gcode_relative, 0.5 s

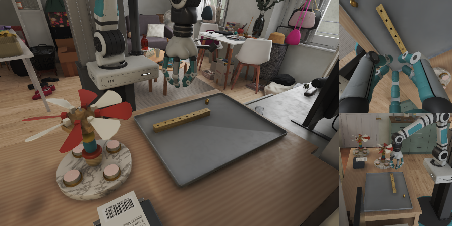R 495 98 176, -1 0 -100, 3 -100 0, 29, tips 0 -22 146, 22 -7 147, 14 19 146, -13 18 146, -21 -7 147. Base. Camera 959 -258 431, -68 47 -56, 55 83 3

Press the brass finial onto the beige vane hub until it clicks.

G91 G1 X-19.5 Y106.6 Z-50.2 A0.0 B-0.2 C0.5 S29.3
